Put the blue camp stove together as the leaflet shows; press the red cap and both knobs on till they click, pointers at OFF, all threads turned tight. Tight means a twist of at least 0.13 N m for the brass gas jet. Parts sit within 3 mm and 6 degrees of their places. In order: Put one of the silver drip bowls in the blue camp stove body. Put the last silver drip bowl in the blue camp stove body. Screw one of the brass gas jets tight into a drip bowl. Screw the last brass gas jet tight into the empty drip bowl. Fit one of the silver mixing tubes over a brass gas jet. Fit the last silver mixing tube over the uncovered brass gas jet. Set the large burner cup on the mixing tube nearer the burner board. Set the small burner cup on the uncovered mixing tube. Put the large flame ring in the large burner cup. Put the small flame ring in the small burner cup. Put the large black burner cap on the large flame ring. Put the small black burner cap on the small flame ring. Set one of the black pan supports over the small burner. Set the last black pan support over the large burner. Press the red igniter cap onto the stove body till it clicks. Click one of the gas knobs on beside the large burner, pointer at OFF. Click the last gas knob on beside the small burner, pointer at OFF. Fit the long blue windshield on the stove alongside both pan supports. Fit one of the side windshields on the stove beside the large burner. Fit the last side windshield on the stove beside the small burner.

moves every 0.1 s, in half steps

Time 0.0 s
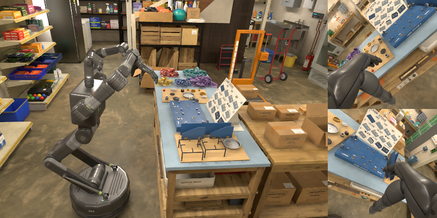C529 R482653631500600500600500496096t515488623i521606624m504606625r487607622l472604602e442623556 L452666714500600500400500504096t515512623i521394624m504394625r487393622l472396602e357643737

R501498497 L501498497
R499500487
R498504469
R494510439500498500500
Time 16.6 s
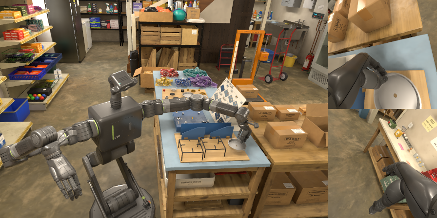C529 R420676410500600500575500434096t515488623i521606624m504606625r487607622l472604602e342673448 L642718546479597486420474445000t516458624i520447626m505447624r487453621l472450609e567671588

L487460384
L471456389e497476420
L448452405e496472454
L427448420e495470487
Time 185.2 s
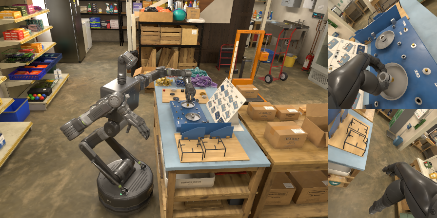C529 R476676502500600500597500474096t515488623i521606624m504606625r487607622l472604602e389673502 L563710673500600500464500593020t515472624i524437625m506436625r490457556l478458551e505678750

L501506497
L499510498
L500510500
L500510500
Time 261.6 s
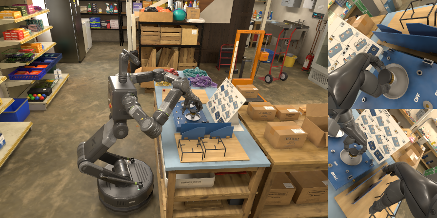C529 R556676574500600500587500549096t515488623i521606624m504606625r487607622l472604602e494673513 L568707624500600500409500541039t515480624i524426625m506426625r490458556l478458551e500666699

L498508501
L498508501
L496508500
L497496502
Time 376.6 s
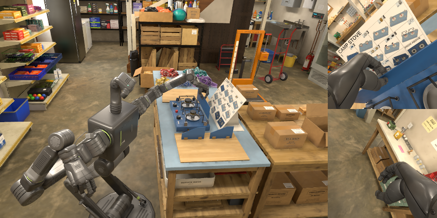C529 R437676405500600500573500431026t515526625i524567625m506568625r490540566l479539560e372689413 L590692650510599501401510490000t515462624i524448625m506448625r490458558l478460553e495686656

hold
hold
L502494496
L501494495502500499500
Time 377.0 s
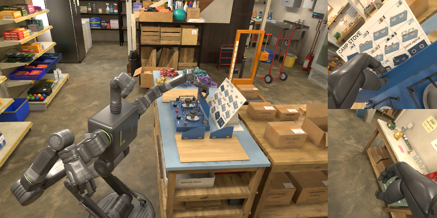C529 R437676405500600500573500431026t515526625i524567625m506568625r490540566l479539560e372689413 L590692650510599501401511490000t515462624i524448625m506448625r490458558l478460553e495686656

L501494495504500500500
L502494496
hold
hold
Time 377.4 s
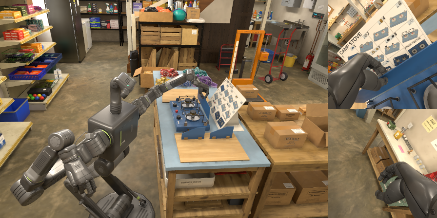C529 R437676405500600500573500431026t515526625i524567625m506568625r490540566l479539560e372689413 L590691650511599503401511490000t515462624i524448625m506448625r490458558l478460553e496686656

L501498497
hold
hold
L502500499
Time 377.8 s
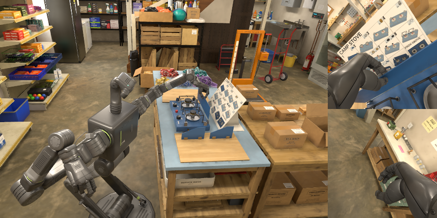C529 R437676405500600500573500431026t515526625i524567625m506568625r490540566l479539560e372689413 L590691650511599503401511490000t515462624i524448625m506448625r490458558l478460553e496686656

L500504500501500502500
L499506503
L501508502501500502500
L502508499
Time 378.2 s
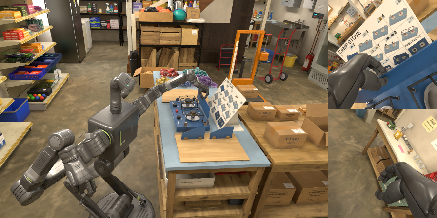C529 R437676405500600500573500431026t515526625i524567625m506568625r490540566l479539560e372689413 L590693651510599504401510490000t515462624i524448625m506448625r490458558l478460553e495686656

L501508497
L501508497
L501508497
L501506497
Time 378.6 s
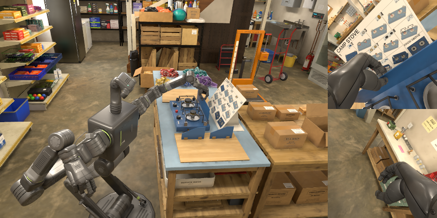C529 R437676405500600500573500431026t515526625i524567625m506568625r490540566l479539560e372689413 L590695651510599504401510490000t515462624i524448625m506448625r490458558l478460553e494687656

L502504496t500494498l500499500
L502502492
L503500489
L503500489
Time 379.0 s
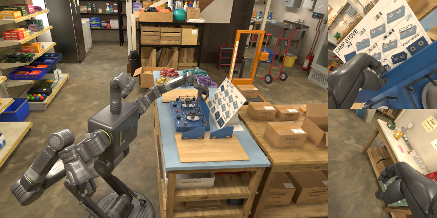C529 R437676405500600500573500431026t515526625i524567625m506568625r490540566l479539560e372689413 L590696650510599504401510490000t515462624i524448625m506448625r490458558l478459553e494687656

L503504493
L501508497
L500510500498500501500
L500508500
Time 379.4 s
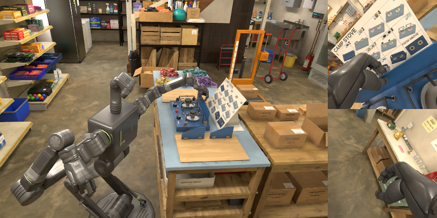C529 R437676405500600500573500431026t515526625i524567625m506568625r490540566l479539560e372689413 L590698650509600503401510490000t515462624i524448625m506448625r490458558l478459553e493687657

L501508502
L501508502497500499500
L501510502
L500510500
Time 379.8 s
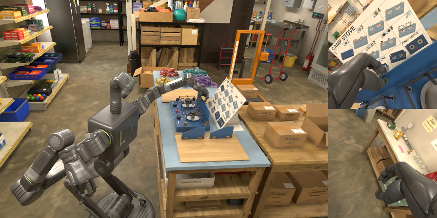C529 R437676405500600500573500431026t515526625i524567625m506568625r490540566l479539560e372689413 L590701650510600501401510490000t515462624i524448625m506448625r490458558l478459553e492688657

L501508497
L501506497
L501504497
hold
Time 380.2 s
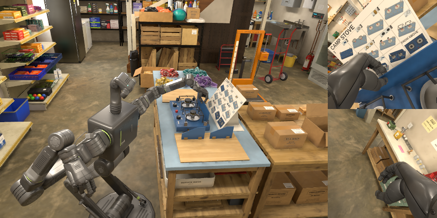C529 R437676405500600500573500431026t515526625i524567625m506568625r490540566l479539560e372689413 L590702650510599501401510490000t515462624i524448625m506448625r490458558l478459553e492689657

L502498499
hold
L503498498
hold
L501498497
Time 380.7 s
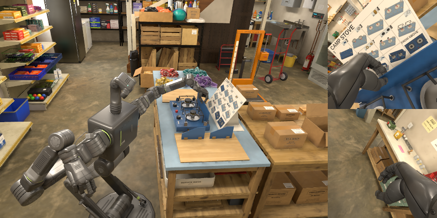C529 R437676405500600500573500431026t515526625i524567625m506568625r490540566l479539560e372689413 L590702650510600501401510490000t515462624i524448625m506448625r490458558l478459553e492689657

hold
Lt500495499i499502499m500502499
Lt500499500i500501500m500501500
Lt500501500i500499500m500499500
Lt500501500i500498500m500498500
Lt500502500i500498500m500498500
Lt500502500i500497500m500497500
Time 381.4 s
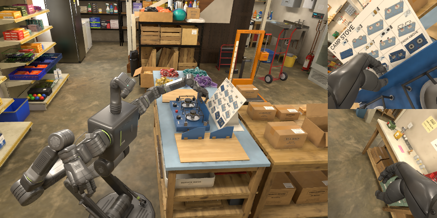C529 R437676405500600500573500431026t515526625i524567625m506568625r490540566l479539560e372689413 L590702650510600501401510490004t515464625i524446626m506446626r490458558l478459553e492689657

Lt500505500i500493500m500493500r500501502l500501501
Lt500503500r500501504l501502503
Lr500500504l500501502
Lr500500504l500500502
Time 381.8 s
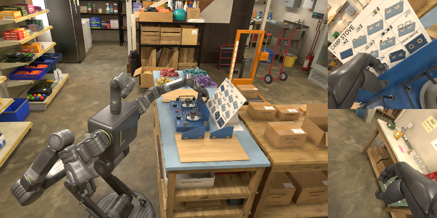C529 R437676405500600500573500431026t515526625i524567625m506568625r490540566l479539560e372689413 L590701650510600501401510490013t515468625i524439625m506439625r490458562l478460555e492689657

Lr500500502l500500502
Lr500500502
Lr500500502
Ll501500502
L502498499r500501501
L502488499r500501501
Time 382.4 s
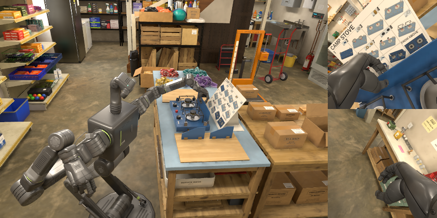C529 R437676405500600500573500431026t515526625i524567625m506568625r490540566l479539560e372689413 L590701650510600501401510490014t515468625i524439625m506439625r490459565l479460558e492689657

L501476497l500500501
L502464496r500501501
L503460493500498500500t500503500i500497500m500497500
L509458476498490501500
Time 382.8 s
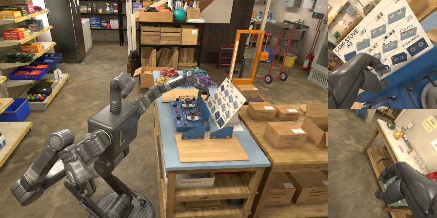C529 R437676405500600500573500431026t515526625i524567625m506568625r490540566l479539560e372689413 L590695650510600501401510489016t515469625i524438625m506438625r490460566l478460559e494687656

L516462453496478500500
L528478418492462498500
L538494391488446496500
L543504377487432494500
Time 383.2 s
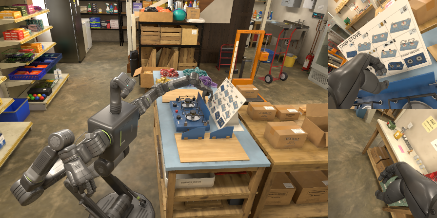C529 R437676405500600500573500431026t515526625i524567625m506568625r490540566l479539560e372689413 L596691633511599498409510461020t514471625i524436625m506436625r490460566l478460559e501680654

L543506374486424492500
L540508376486420488500
L538508377486418485500e601432419
L539508379488418484500
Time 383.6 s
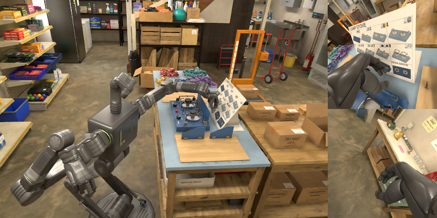C529 R437676405500600500573500431026t515526625i524567625m506568625r490540566l479539560e372689413 L604693609521598498443510418020t514471625i524436625m506436625r490460566l478460559e519669643

L540506376490418483500
L541512373492422484500
L541518373495428484500e589464344
L537532387499440487500e568466345
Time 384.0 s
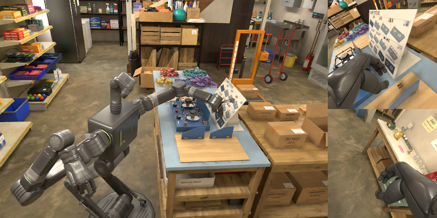C529 R438676405500600500573500431026t515526625i524567625m506568625r490540566l479539560e372689414 L612696585531595507492510401020t514471625i524436625m506436625r490460566l478460559e539660616

L528540411500454488500e546480370
L517542446500474493500
L507532477498488497500
L503520498
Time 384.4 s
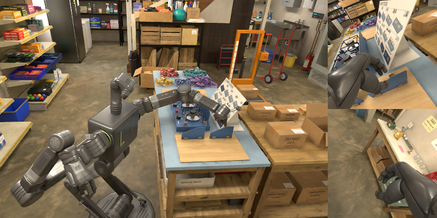C529 R438676404500600500573500431026t515526625i524567625m506568625r490540566l479539560e372689413 L615703575533594513510510401020t514471625i524436625m506436625r490460566l478460559e546658598

hold
L499500503500502500500
hold
hold
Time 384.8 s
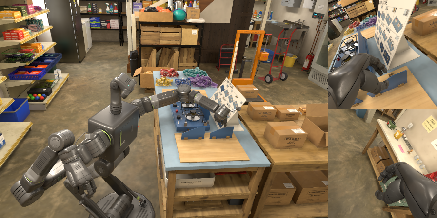C529 R438676405500600500573500431026t515526625i524567625m506568625r490540566l479539560e372689413 L615704575533593513509510401020t514471625i524436625m506436625r490460566l478460559e546659598

hold
hold
hold
L500500504
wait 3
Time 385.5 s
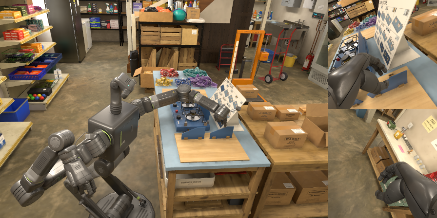C529 R438676405500600500573500431026t515526625i524567625m506568625r490540566l479539560e372689413 L615704576533594513509510401020t514471625i524436625m506436625r490460566l478460559e546659598

L499514503
L499528503
L499542503502498499500
L501544502t501496500i500503500m500503500
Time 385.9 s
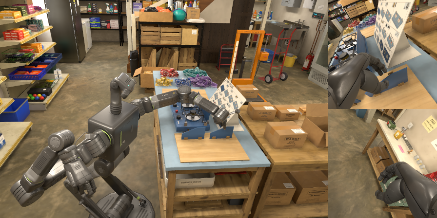C529 R438676405500600500573500431026t515526625i524567625m506568625r490540566l479539560e372689413 L615710576533593513510511401020t514471625i524436625m506436625r490460566l478460559e546661598

L500538500500500500500t501493500i500505500m500505500
L500524500i500505500m500505500
L499512503t500494500i500506500m500506500
L499504503t500495500i500506500m500506500
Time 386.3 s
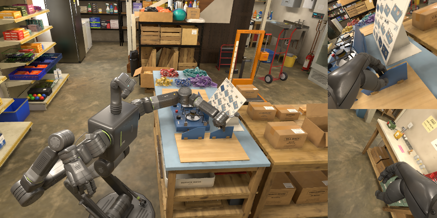C529 R438676405500600500573500431026t515526625i524567625m506568625r490540566l479539560e372689413 L615714576533593513509511401005t515463625i524443626m506443626r490460566l478460559e547664599

Lt500495500i500506500m500506500
Lt500495500i500506500m500506500
Lt500497499i499502499m500501499
Lt500494497i499502498m500502498r500500497l501500498
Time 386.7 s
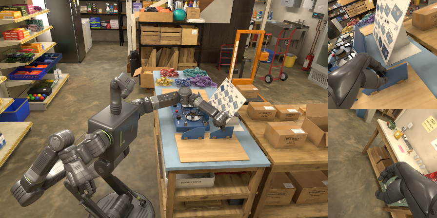C529 R438676405500600500573500431026t515526625i524567625m506568625r490540566l479539560e372689413 L615714576533593513509511401000t515462625i524446626m507446626r490460566l478460559e547664599

hold
Lt501491498i499505499m499505499r500500497l501500497
Lr500500497
Ll500500498
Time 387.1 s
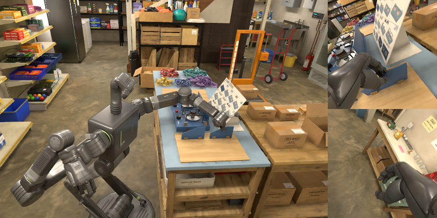C529 R438676405500600500573500431026t515526625i524567625m506568625r490540566l479539560e372689413 L615714576533593513509511401000t515461625i524446626m506447626r490460562l479460556e547664599

hold
L501494502r500499498l500499498
L501480502
L501462502
L500448500e497472495
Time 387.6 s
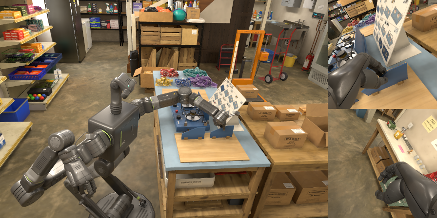C529 R438676405500600500573500431026t515526625i524567625m506568625r490540566l479539560e372689413 L615711576533593513509511401000t515461625i524447626m506447626r490459560l479459554e546663599

L498442501e494468494
L498440501
L498452501
hold
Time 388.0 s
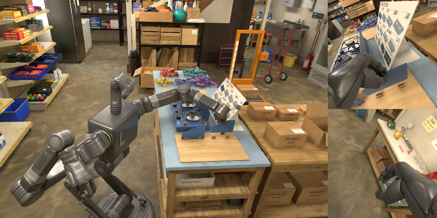C529 R438676405500600500573500431026t515526625i524567625m506568625r490540566l479539560e372689413 L615700576533593513509510401000t515461625i524447626m506447626r490459560l479459554e545658598

L501492502
hold
hold
L500484500
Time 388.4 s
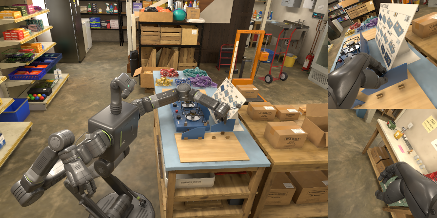C529 R438676405500600500573500431026t515526625i524567625m506568625r490540566l479539560e372689413 L615699576533593513509511401000t515461625i524447626m506447626r490459560l479459554e545657598

L500466500e497476490
L500434500e491456485
L499412503e487448482
L498404501e486452480
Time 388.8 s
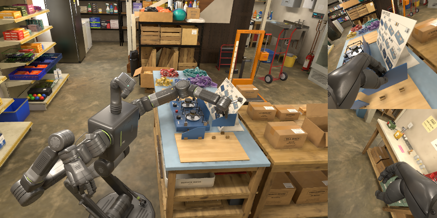C529 R438676405500600500573500431026t515526625i524567625m506568625r490540566l479539560e372689414 L615686576533593513509511401000t515461625i524447626m506447626r490459560l479459554e543650596

L498410501e484450477
L500432500e488462479
L501456502e492474484
L501480502e498490492
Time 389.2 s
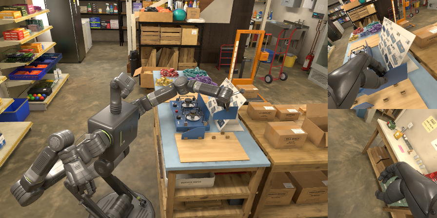C529 R438676405500600500573500431026t515526625i524567625m506568625r490540566l479539560e372689414 L615674576533593513509511401000t515461625i524447626m506447626r490459560l479459554e541643592

hold
L501498502
hold
hold
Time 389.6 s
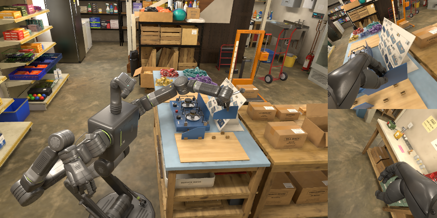C529 R438676405500600500573500431026t515526625i524567625m506568625r490540566l479539560e372689414 L615674576533593513509511401000t515461625i524447626m506447626r490459560l479459554e541642592

L500498504
L501496513499506503500
L501490529499514505500
L500484551496524509500
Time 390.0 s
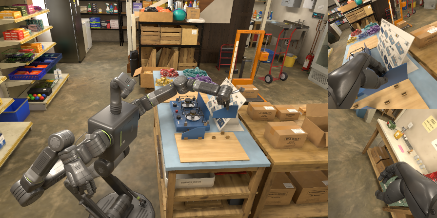C529 R438676405500600500573500431026t515526625i524567625m506568625r490540566l479539560e372689414 L615673579532594511503510401000t515461625i524447626m506447626r490459560l479459554e540642595

L495478570497534514500e469486577
L490480585496544516500e461486591
L486484590498550520500e455496597
L483490592499556522500e451510601
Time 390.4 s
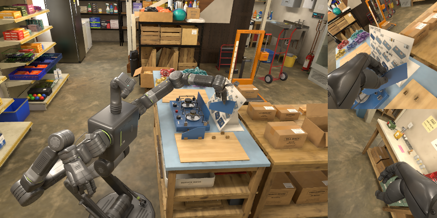C529 R438676405500600500573500431026t515526625i524567625m506568625r490540566l479539560e372689413 L613670595521598501472507404000t515461625i524447626m506447626r490459560l479459554e533640611

L480498587501558521500e450516595
L476504577502558520500e451520585
L476510565506556517500e455524573
L476512554508552516500e462526560
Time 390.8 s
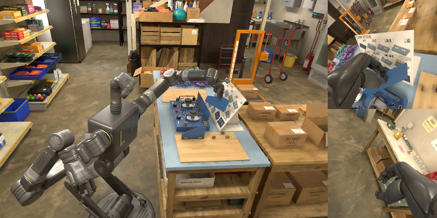C529 R437676405500600500573500431026t515526625i524567625m506568625r490540566l479539560e372689413 L608671609508600497437503422000t515461625i524447626m506447626r490459560l479459554e524644628

L481514542507546515500e469524546
L485512530506538510500e477522535
L491510520504526507500
L495506510503516505500
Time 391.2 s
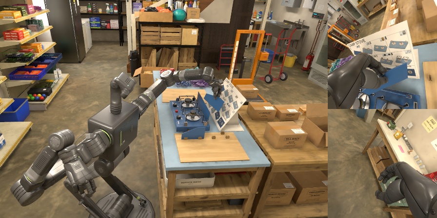C529 R437676405500600500573500431026t515526625i524567625m506568625r490540566l479539560e372689413 L605674615501600500421500439000t515461625i524447626m506447626r490459560l479459554e519649636

hold
hold
hold
hold
Lt500492497m500505497r500499499
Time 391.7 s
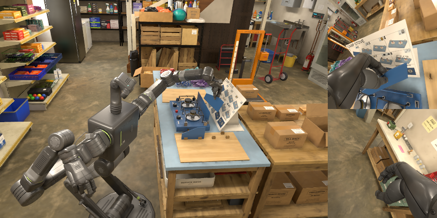C529 R437676405500600500573500431026t515526625i524567625m506568625r490540566l479539560e372689413 L604674615500600500420500441000t515461625i524447626m506447626r490459560l479459554e518649637

L501498497
hold
hold
hold
